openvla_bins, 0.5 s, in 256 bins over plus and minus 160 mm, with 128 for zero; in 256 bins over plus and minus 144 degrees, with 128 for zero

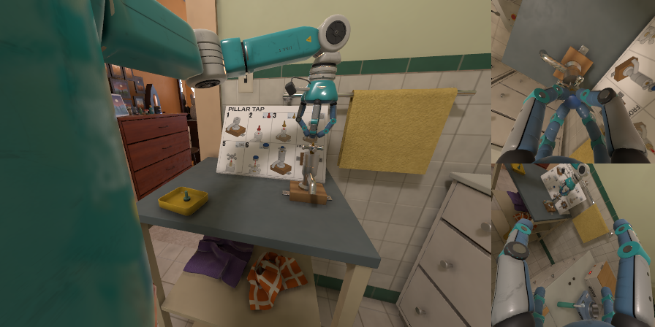R 452 -128 -259, -13 8 99, 97 -17 14, 126, tips 0 -73 123, 72 0 123, 0 72 123, -72 0 123. L 184 -83 445, -2 94 33, -90 -16 40, 16, tips 0 14 123, 15 0 122, 0 -15 122, -15 0 122. Head 55 19. Camera 266, 0 -94 -33

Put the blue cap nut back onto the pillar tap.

128 128 128 128 128 128 255 128 128 128 128 128 128 128 128 128 128 128 128 130 130 129 128 128 128 3 128 130 129 131 128 130 128 126 130 126 128 130 128 128
